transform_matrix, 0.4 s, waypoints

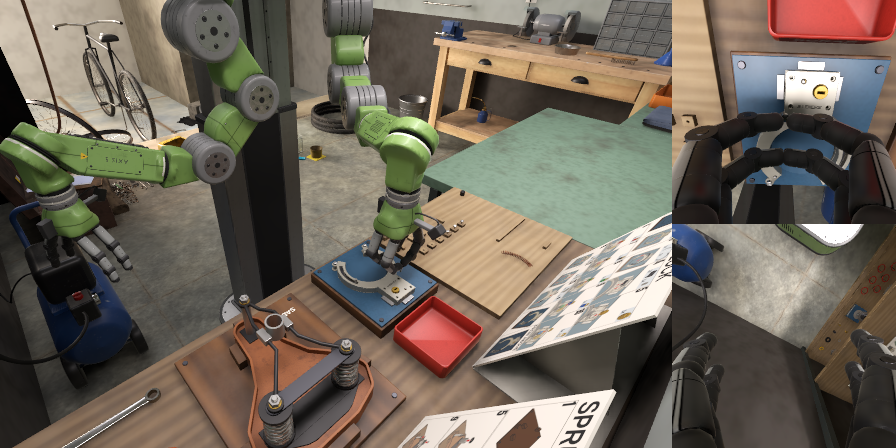R 69 -525 844, 0 0 -100, 87 50 0, 126, tips 18 -74 147, 18 74 147, -18 74 147, -18 -74 147. L 513 -87 868, -1 1 -100, -1 -100 -1, 2, tips 19 9 131, 18 -9 131, -18 -6 129, -18 6 129. Base. Camera 838 -564 1365, -59 57 -58, 69 72 1
right matrix: -0.501 0.866 -0.003 0.069 0.866 0.501 0.003 -0.525 0.004 -0.001 -1.000 0.844; gripper: 0.126; thumb: 0.018 -0.074 0.147; index: 0.018 0.074 0.147; middle: -0.018 0.074 0.147; ring: -0.018 -0.074 0.147
left matrix: 1.000 -0.012 -0.008 0.513 -0.012 -1.000 0.012 -0.087 -0.008 -0.012 -1.000 0.868; gripper: 0.002; thumb: 0.019 0.009 0.131; index: 0.018 -0.009 0.131; middle: -0.018 -0.006 0.129; ring: -0.018 0.006 0.129
base: 0.000 0.000 0.000

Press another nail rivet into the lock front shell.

right matrix: -0.501 0.866 -0.003 0.069 0.866 0.501 0.003 -0.525 0.004 -0.001 -1.000 0.845
left matrix: 1.000 -0.023 -0.002 0.514 -0.023 -1.000 0.005 -0.093 -0.002 -0.005 -1.000 0.861; gripper: 0.000; thumb: 0.019 0.005 0.129; index: 0.018 -0.002 0.127; middle: -0.018 -0.003 0.127; ring: -0.018 0.003 0.127
